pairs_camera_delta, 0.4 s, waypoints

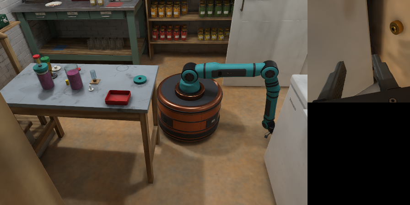R 1103 364 1963, 38 80 -47, 6 48 87, 44. Base. Camera 1674, -6 -78 -62

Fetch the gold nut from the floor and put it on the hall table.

position x=+0 y=-3 z=+16 rotation rx=+21.7 ry=+44.8 rz=-4.7 | base forward=+0 left=+0 turn_left=+0.0
